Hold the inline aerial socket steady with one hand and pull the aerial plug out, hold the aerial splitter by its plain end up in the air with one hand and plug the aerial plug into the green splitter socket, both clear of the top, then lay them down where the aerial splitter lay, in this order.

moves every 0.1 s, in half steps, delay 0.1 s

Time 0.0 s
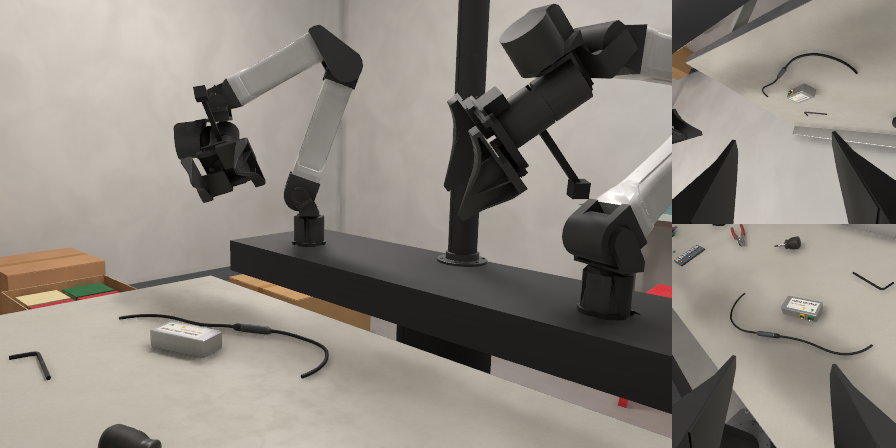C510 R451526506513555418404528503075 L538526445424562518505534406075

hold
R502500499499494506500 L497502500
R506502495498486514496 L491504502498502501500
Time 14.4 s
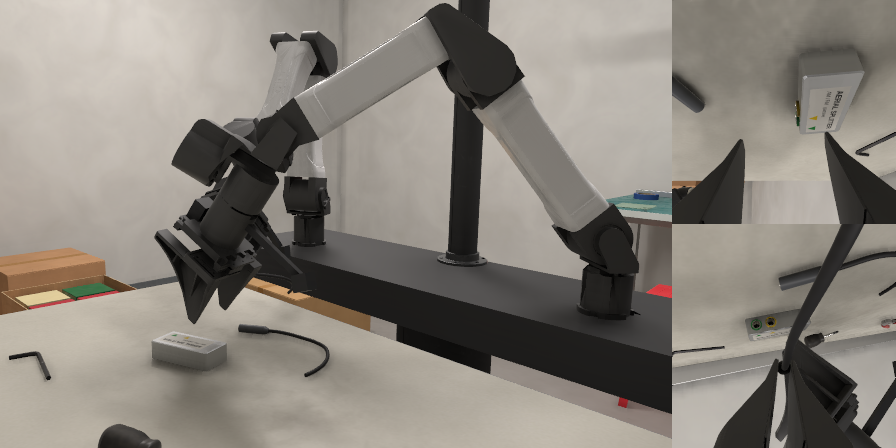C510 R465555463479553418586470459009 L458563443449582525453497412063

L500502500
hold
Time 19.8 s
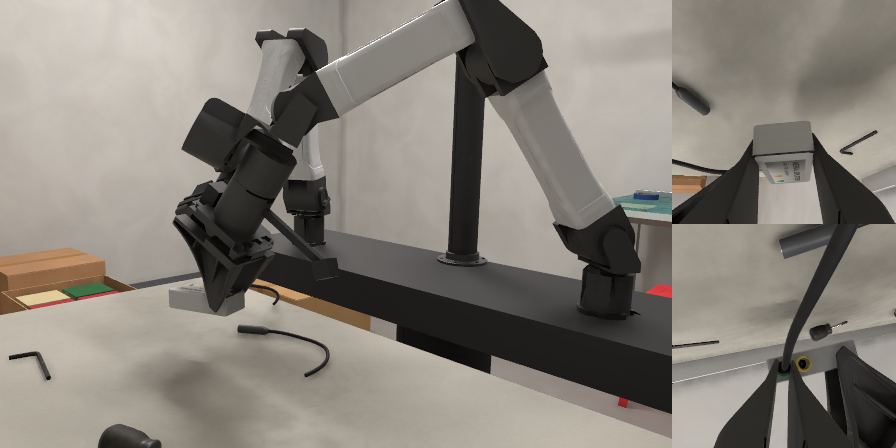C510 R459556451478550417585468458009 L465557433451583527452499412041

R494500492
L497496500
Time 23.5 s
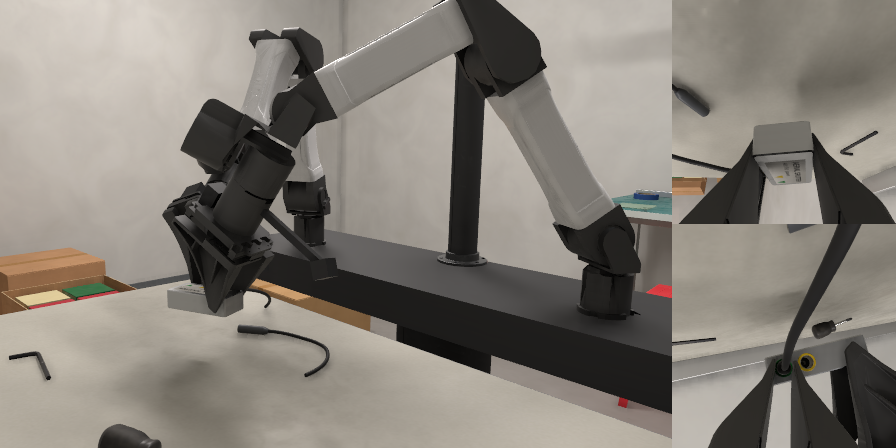C510 R457556446478550416585469459014 L465558433451583526452499412041

hold
R501498502 L493502498
R503486510 L491516502
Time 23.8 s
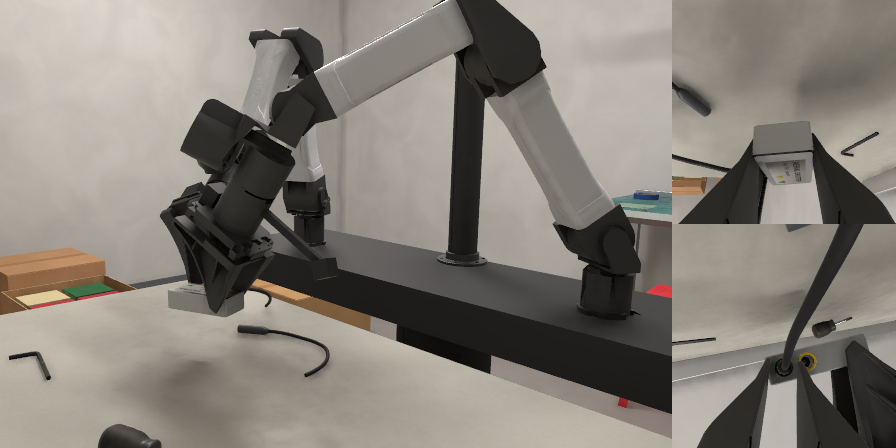C510 R457556446478550416585468459022 L466558434451583526452499412041

R507474522503498500500 L486530505
R504468539510498503500 L478546511500500503500
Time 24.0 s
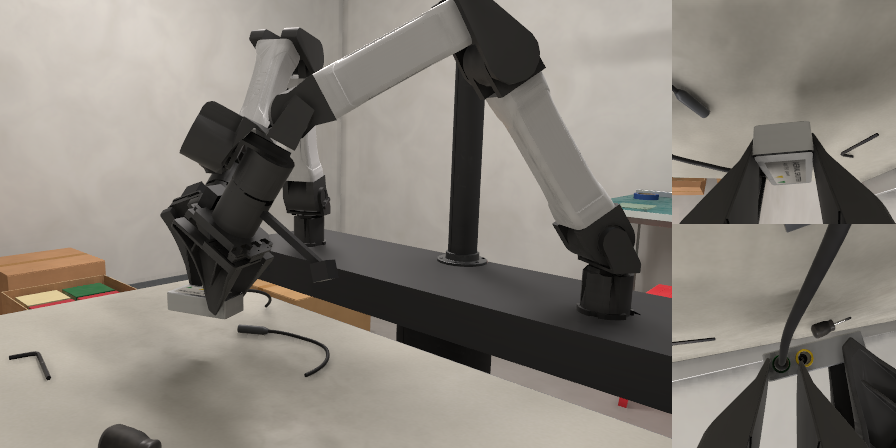C510 R457555447478550416585468459022 L465559434451583526452499412041

R502468553520498503504 L470554520
R498472564528496504500 L470552523500502503500
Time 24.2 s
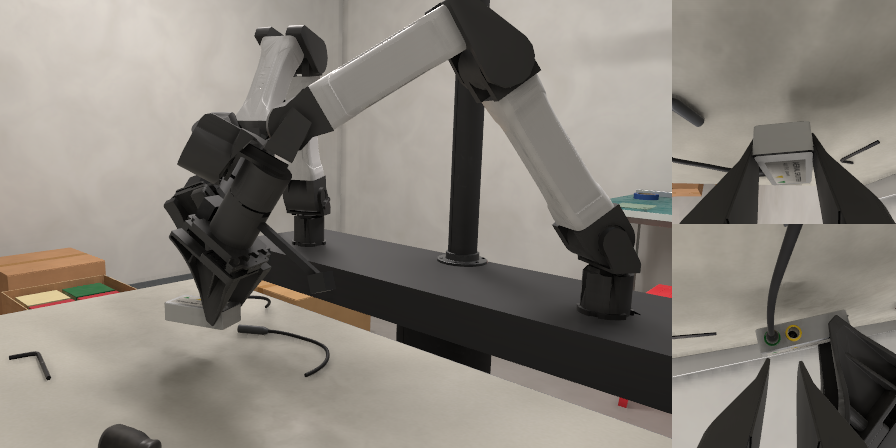C510 R457551450478551417586469459022 L464563434451583526452499412041

R493478565534494505500 L472540519
R491480564536494505500 L478528511
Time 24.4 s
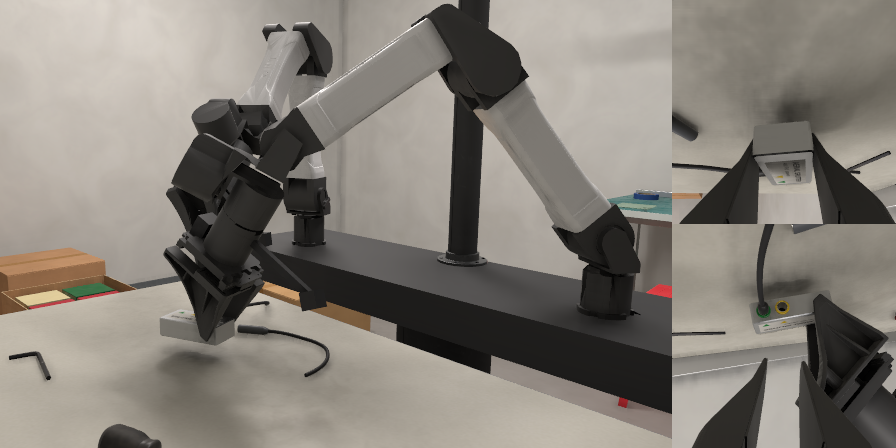C510 R457549455478558421586474457026 L461569437451583526451499413041

R492482563535496507504 L486518505
R493482555529496506500 L491514502
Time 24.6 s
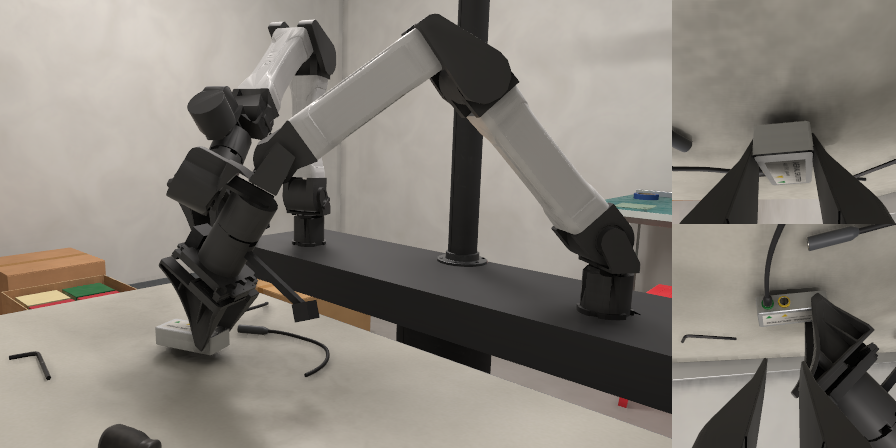C510 R456547461479566428588481456026 L460572438452583526451499413041

R495486541522496503500 L493512500
R497490522512498503500 L494508499
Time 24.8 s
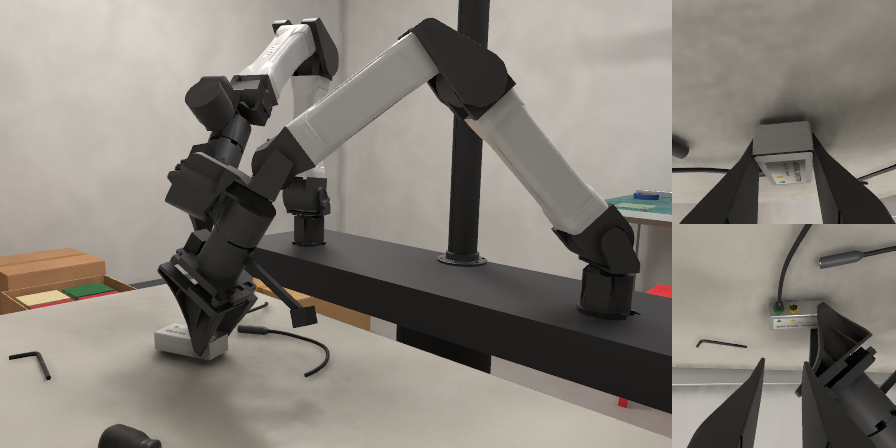C510 R456545467478573435589487456030 L459573438452583526451499413041

hold
hold
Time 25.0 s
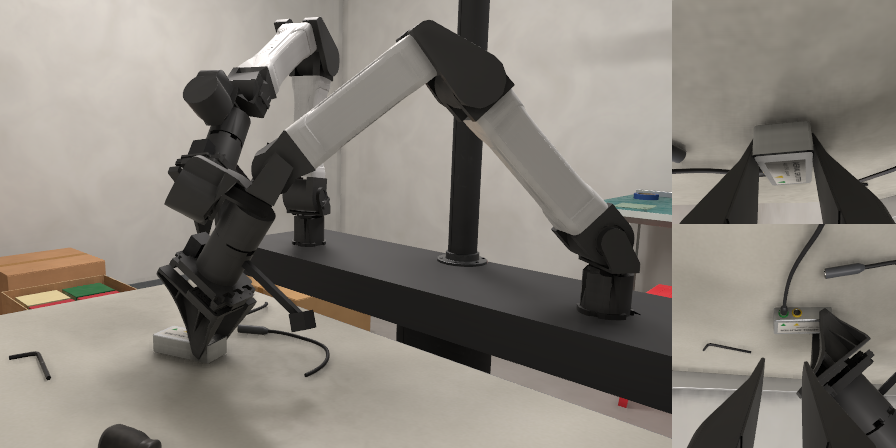C510 R455544469478576439589490456030 L459574438451583526451499413041

R497498500500500500500
hold
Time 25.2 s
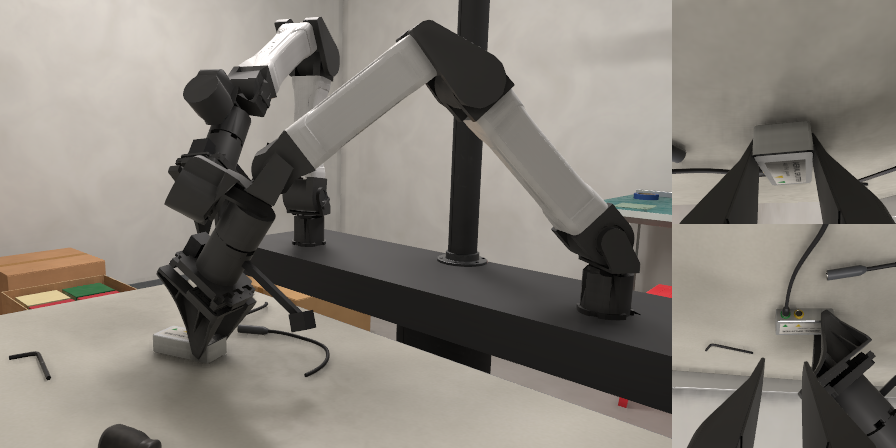C510 R455544470478576439589491456030 L459574438451583526451499413041

L498502501500502500521
hold
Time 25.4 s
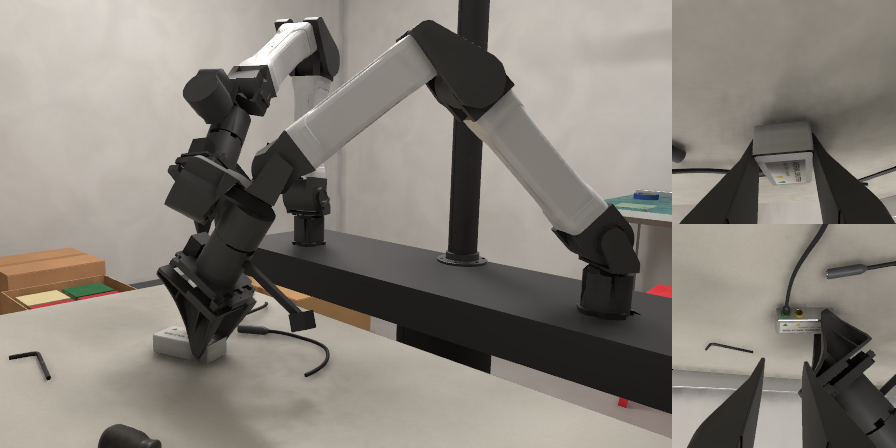C510 R455544470478576439589490456030 L459574438451583526451499413041

L497502500500500500500
hold
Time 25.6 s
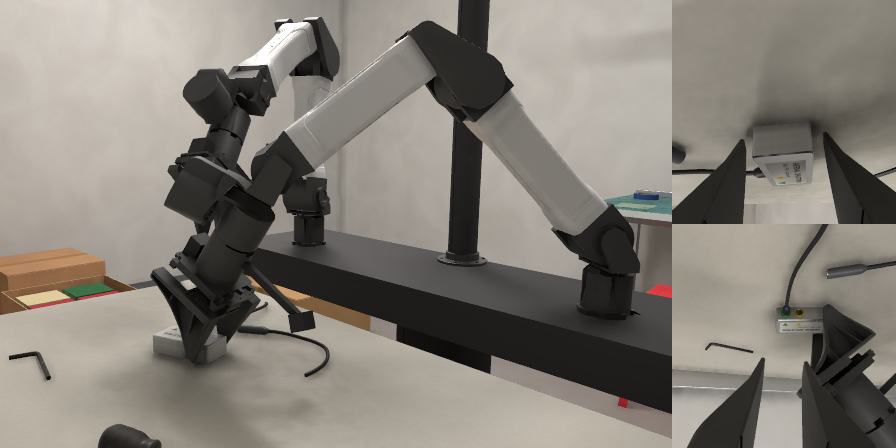C510 R455544470478576439589490456030 L459574438451583526451499413062

L500498500
L505484496
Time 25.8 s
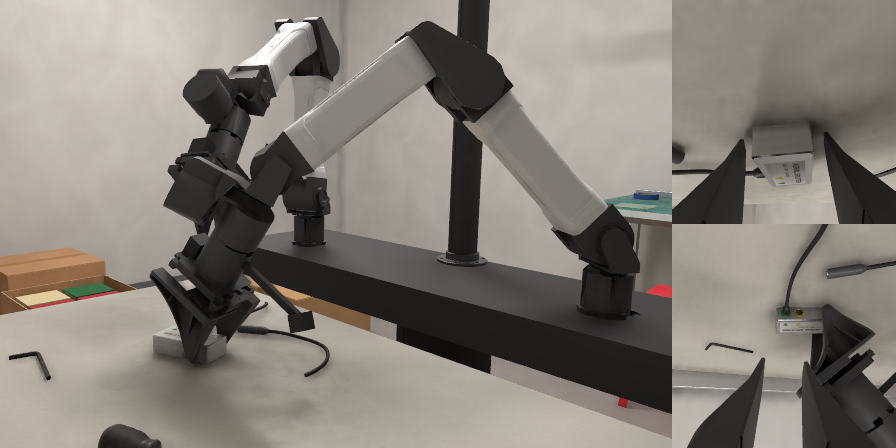C510 R455544470478576439589490456030 L459574438451583526451499413062

L511464494
L521436492
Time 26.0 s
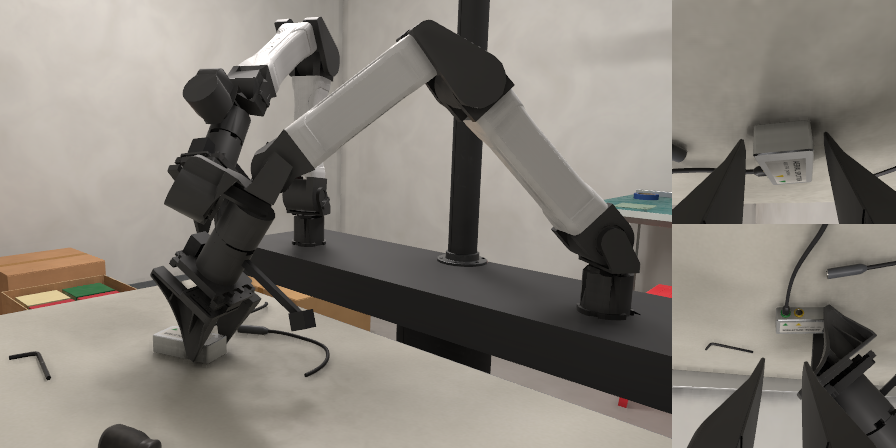C510 R455544470478576439589490456030 L459573437451583526451499413062

L529416486
L538410481
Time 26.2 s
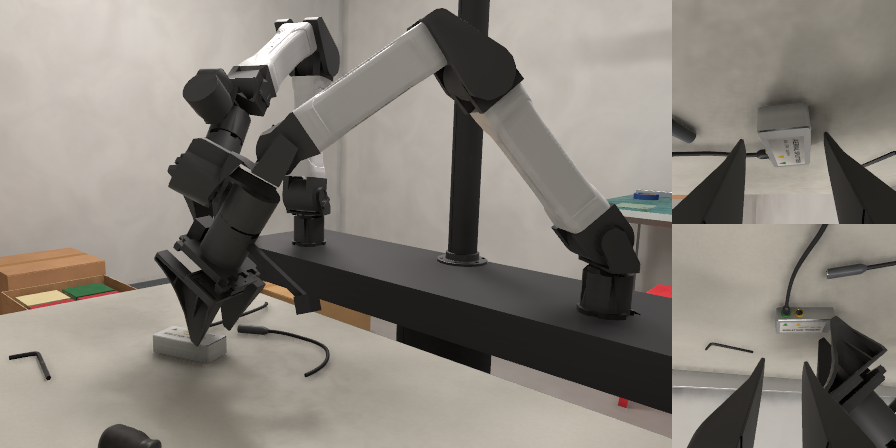C510 R455544470478576439589490456030 L461566436451583526451499413062

L543416478
L538434481
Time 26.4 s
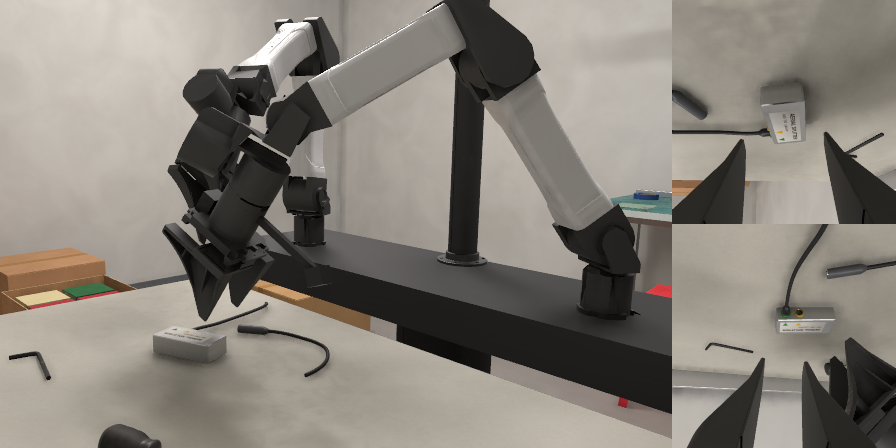C510 R455544470478576439589490456030 L465558434451583526451498413062

L530452487
L518474494
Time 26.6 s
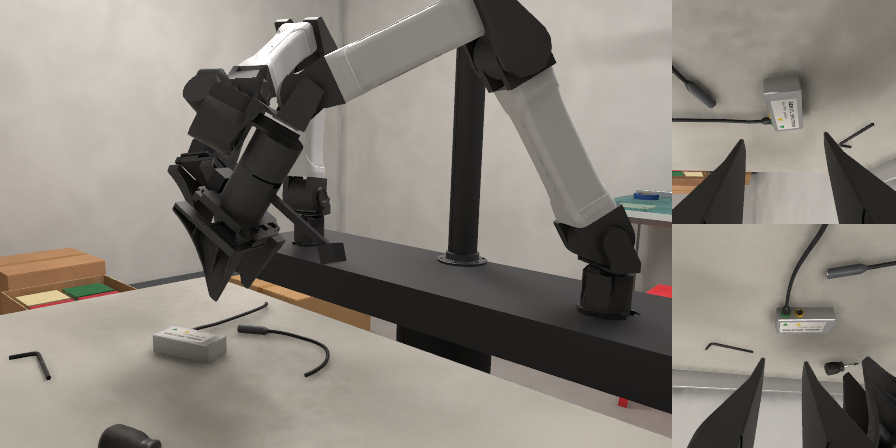C510 R455544470478576439589490456030 L468552433451583526451498413062

L509488498
hold
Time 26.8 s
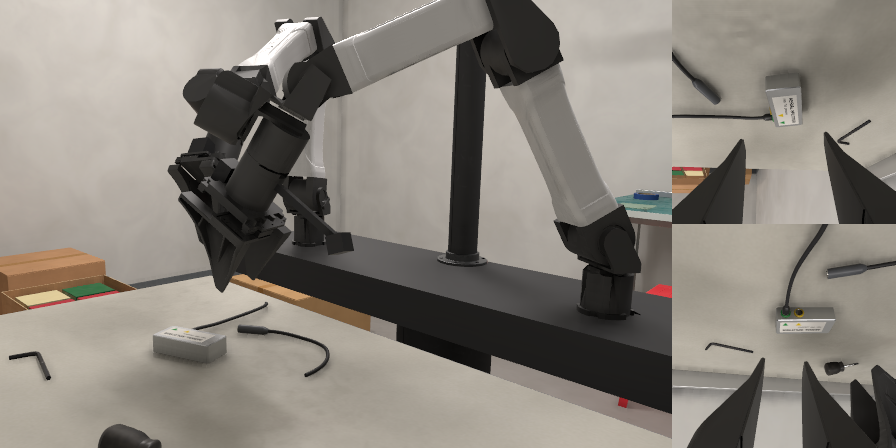C510 R455544470478576439589490456030 L470550432451583526451498413062

hold
hold
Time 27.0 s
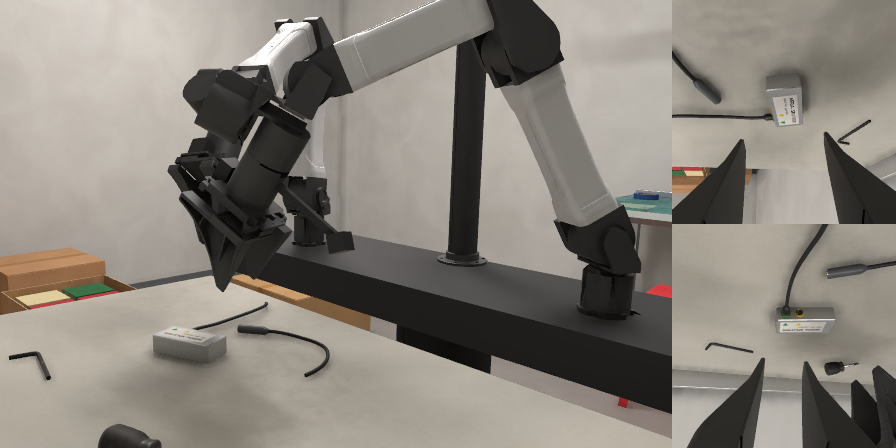C510 R455544470478576439589490456030 L470550432451583526451499413062

hold
hold
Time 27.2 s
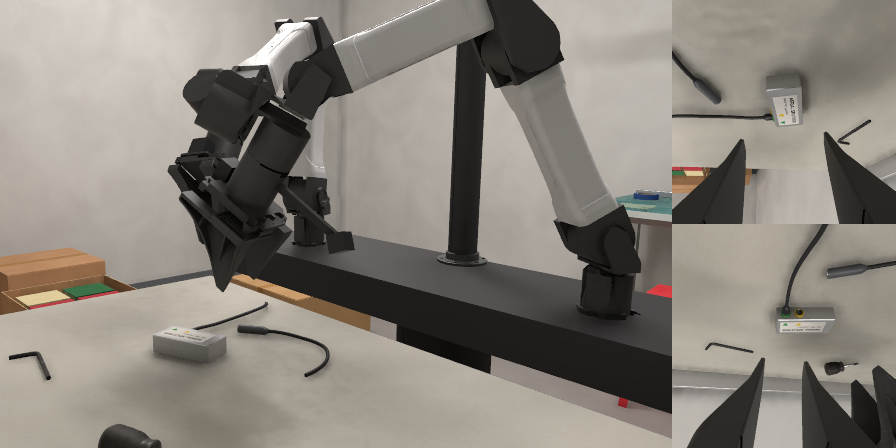C510 R455544470478576439589490456030 L470550432451583526451499413062

hold
hold
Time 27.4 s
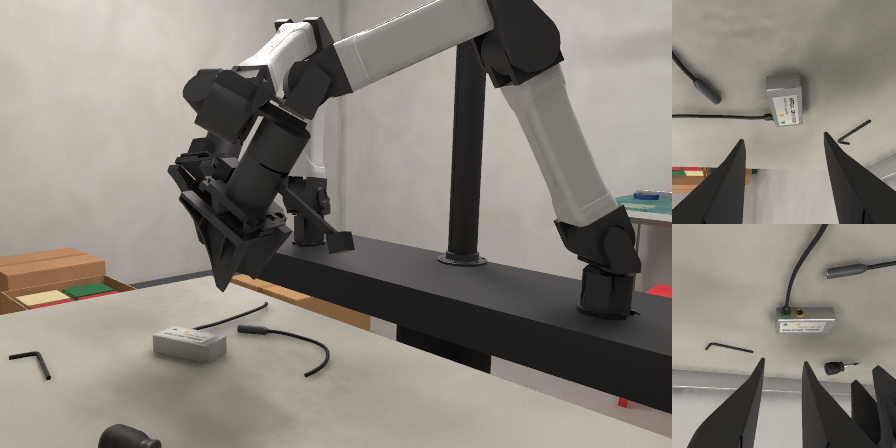C510 R455544470478576439589490456030 L470550432451583526451499413062

hold
hold
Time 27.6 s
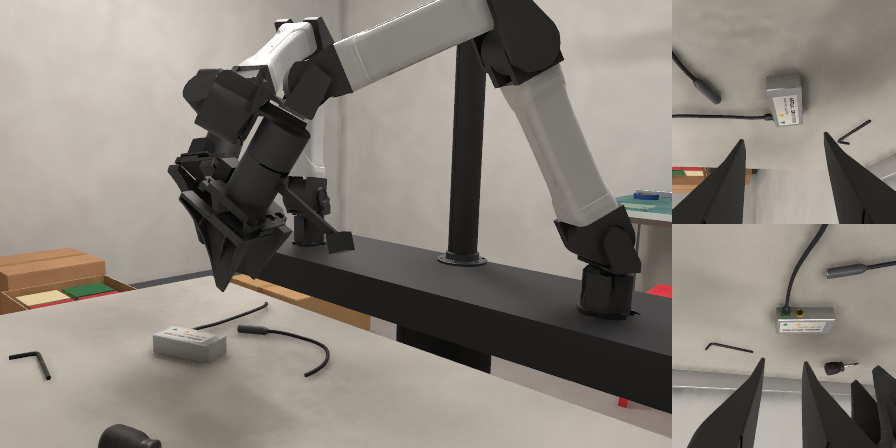C510 R455544470478576439589490456030 L470550432451583526451499413062

done
